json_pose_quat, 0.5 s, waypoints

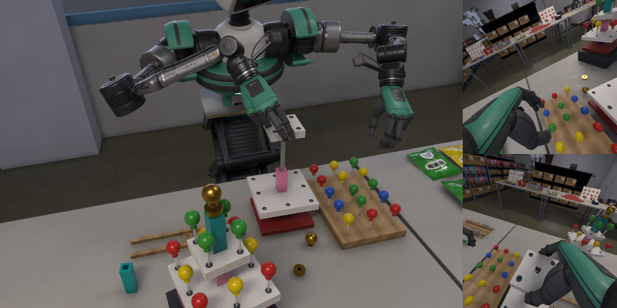R 506 -7 300, 1 43 -90, 100 -4 -1, 79, tips 16 2 125, 24 96 127, 6 95 125, -10 42 56, -22 41 51. L 521 255 223, -1 -26 -96, -100 1 0, 46, tips 15 -16 124, 23 -77 126, 7 -78 125, -10 -40 66, -21 -39 59. Base. Camera 1255 -273 754, -82 15 -56, 21 98 -6
{"right": {"position": [0.506, -0.007, 0.300], "rotation": [0.157, -0.704, -0.675, -0.156], "gripper": 0.079, "thumb": [0.016, 0.002, 0.125], "index": [0.024, 0.096, 0.127], "middle": [0.006, 0.095, 0.125], "ring": [-0.010, 0.042, 0.056], "little": [-0.022, 0.041, 0.051]}, "left": {"position": [0.521, 0.255, 0.223], "rotation": [0.095, 0.698, -0.704, 0.092], "gripper": 0.046, "thumb": [0.015, -0.016, 0.124], "index": [0.023, -0.077, 0.126], "middle": [0.007, -0.078, 0.125], "ring": [-0.010, -0.040, 0.066], "little": [-0.021, -0.039, 0.059]}, "base": [0.000, 0.000, 0.000]}

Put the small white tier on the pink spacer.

{"right": {"position": [0.505, -0.008, 0.240], "gripper": 0.064, "thumb": [0.016, 0.021, 0.125], "index": [0.023, 0.092, 0.128], "middle": [0.006, 0.081, 0.124], "ring": [-0.011, 0.042, 0.056], "little": [-0.021, 0.041, 0.052]}}
